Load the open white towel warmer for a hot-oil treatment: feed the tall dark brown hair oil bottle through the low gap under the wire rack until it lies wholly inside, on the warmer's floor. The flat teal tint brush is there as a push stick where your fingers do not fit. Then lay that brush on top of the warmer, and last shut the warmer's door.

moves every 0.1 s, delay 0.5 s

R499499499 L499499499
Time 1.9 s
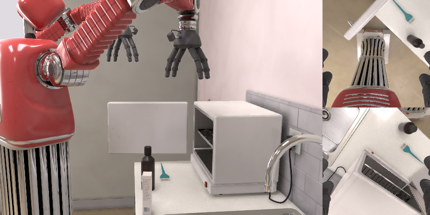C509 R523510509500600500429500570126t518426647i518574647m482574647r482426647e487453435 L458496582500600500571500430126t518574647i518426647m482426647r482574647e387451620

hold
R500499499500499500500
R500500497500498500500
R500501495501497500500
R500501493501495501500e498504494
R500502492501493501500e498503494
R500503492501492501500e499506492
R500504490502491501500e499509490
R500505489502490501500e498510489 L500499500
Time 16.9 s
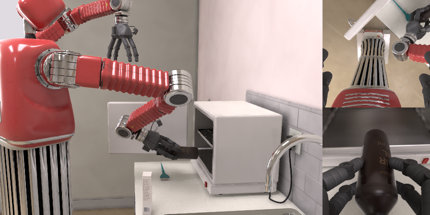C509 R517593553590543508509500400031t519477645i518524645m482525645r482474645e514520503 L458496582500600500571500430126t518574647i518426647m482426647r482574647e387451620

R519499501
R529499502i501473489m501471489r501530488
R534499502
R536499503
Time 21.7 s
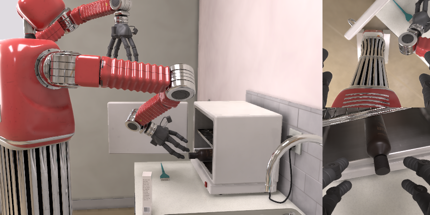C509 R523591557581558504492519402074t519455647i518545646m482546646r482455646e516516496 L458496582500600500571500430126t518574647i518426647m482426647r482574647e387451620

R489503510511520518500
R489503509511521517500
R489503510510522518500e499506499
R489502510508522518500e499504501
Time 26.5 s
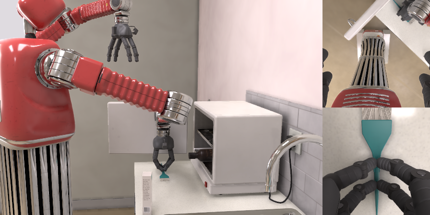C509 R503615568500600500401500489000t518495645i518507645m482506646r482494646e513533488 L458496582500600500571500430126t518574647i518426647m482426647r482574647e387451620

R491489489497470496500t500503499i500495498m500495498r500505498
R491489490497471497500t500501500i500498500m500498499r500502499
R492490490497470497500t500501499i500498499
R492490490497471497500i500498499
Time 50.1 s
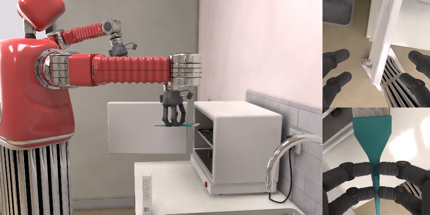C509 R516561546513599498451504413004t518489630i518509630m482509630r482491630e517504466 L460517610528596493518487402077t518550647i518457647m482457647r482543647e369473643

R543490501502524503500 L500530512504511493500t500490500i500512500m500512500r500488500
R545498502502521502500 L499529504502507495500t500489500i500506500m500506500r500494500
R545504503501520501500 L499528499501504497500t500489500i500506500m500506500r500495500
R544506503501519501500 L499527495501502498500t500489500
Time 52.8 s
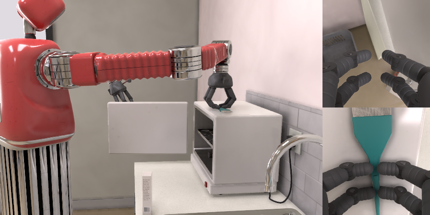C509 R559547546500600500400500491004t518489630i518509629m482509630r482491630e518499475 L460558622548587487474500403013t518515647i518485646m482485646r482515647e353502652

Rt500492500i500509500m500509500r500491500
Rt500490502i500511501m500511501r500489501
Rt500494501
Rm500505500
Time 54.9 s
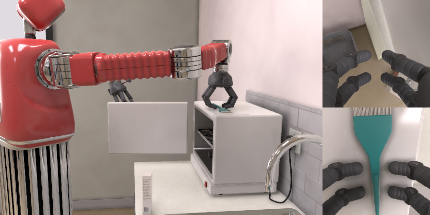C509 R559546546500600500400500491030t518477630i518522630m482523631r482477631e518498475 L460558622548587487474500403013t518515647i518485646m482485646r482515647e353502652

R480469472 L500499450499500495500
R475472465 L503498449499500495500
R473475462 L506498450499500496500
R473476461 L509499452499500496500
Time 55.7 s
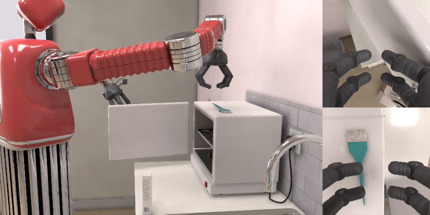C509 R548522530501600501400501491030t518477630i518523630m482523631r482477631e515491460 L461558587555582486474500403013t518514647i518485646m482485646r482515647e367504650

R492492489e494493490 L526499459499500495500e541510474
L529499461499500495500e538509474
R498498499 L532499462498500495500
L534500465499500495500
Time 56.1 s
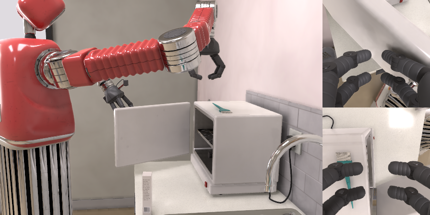C509 R538514516501600501400501491030t518477630i518523630m482523631r482477631e511491447 L469558567561578484474500403013t518514647i518485646m482485646r482515647e384507643

L537499467499500494500
L539499471499500494500
L540498474498500495500
L540499478499500495500
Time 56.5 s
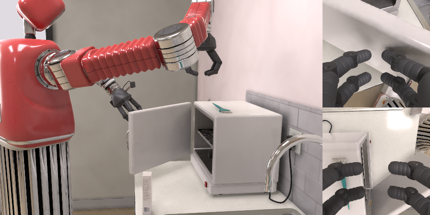C509 R536512513500600501400500491030t518477630i518523630m482523631r482477631e510489444 L481558550566573483475500403013t518514647i518485646m482485646r482515647e401511631

L538499482499500495500
L535499487499500496500
L531498491499500496500
L527499493499500496500
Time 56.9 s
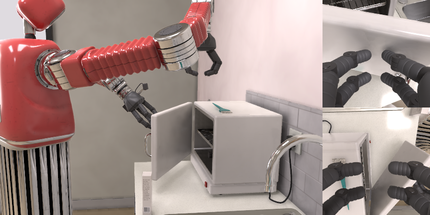C509 R536512513500600500400500491030t518477630i518523630m482523631r482477631e510489444 L498558537571568481475500403013t518514647i518485646m482485646r482515647e413515618

L523499494499500497500
L521499496500500497500
L520498496500500497500
L518498497
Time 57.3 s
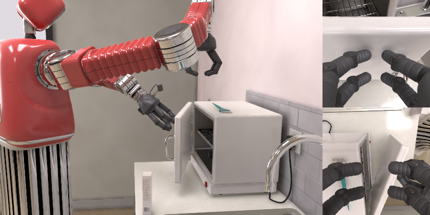C509 R536512513500600500400500491030t518477630i518523630m482523631r482477631e510489444 L514558531575563481475500403013t518514647i518485646m482485646r482515647e420517608

L516498498499500498500
L514499498
L513499499500500498500
L512499499500500498500
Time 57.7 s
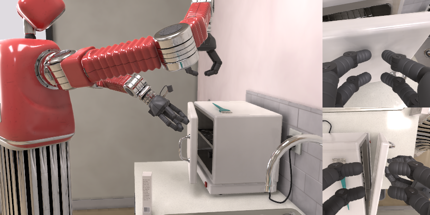C509 R536512513500600500400500491030t518477630i518523630m482523631r482477631e510489444 L523558529577560480475500403013t518514647i518485646m482485646r482515647e423518601

L508499499
L503499499
hold
hold
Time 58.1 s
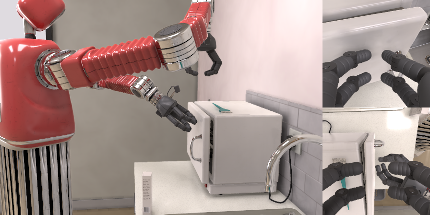C509 R536512513500600500400500491030t518477630i518523630m482523631r482477631e510489444 L530558528579558480475500403013t518514647i518485646m482485646r482515647e425518597

L491496501t500502500i500498500m500498500r500502500
L482493503t500506500i500494500m500494500r500505500
L471490506t500509500i500491500m500491500r500509500
L463488507t500511500i500489500m500489500r500511500
L458487508t500511500i500489500m500489500r500512500e485494530
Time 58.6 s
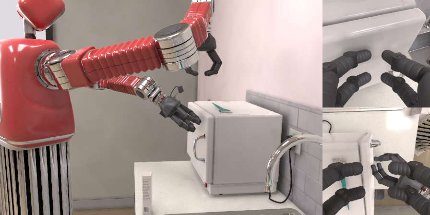C509 R536512513500600500400500491030t518477630i518523630m482523631r482477631e510489444 L533558528579557479475500403013t518514647i518485646m482485646r482515647e425519595

L460487508t500510500i500489500m500489500r500511500
L469490506
L479493503
R500499499 L489496501
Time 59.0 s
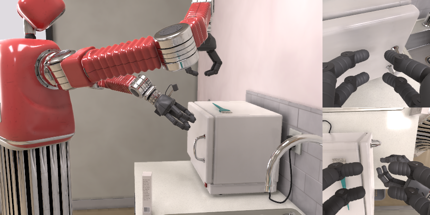C509 R536512513500600500400500491030t518477630i518523630m482523631r482477631e510489444 L526556530579557479475500403023t518520647i518481646m482481646r482519647e423518601

hold
hold
hold
hold
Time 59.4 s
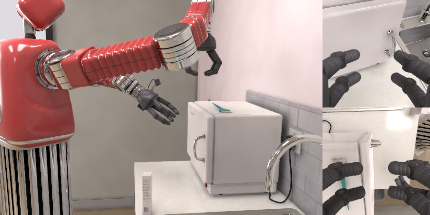C509 R536512513500600500400500491030t518477630i518523630m482523631r482477631e510489444 L509551533580557479475500403049t518533647i518468646m482468646r482532647e416516614

hold
hold
hold
hold
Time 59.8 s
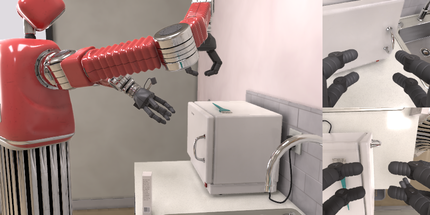C509 R536512513500600500400500491030t518477630i518523630m482523631r482477631e510489444 L507551534579557479475500403050t518533647i518467646m482467646r482533647e416516614

hold
hold
hold
hold
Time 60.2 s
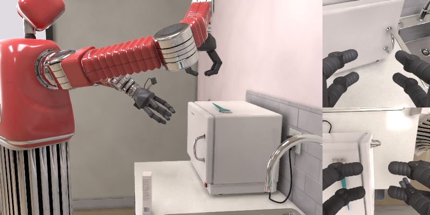C509 R536512513500600500400500491030t518477630i518523630m482523631r482477631e510489444 L507551533579557479475500403050t518533647i518467646m482467646r482533647e416516614

hold
hold
hold
hold
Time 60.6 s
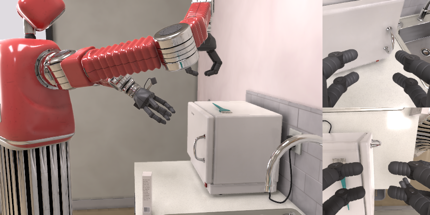C509 R536512513500600500400500491030t518477630i518523630m482523631r482477631e510489444 L507551533579557479475500403050t518533647i518467646m482467646r482533647e416516614

done
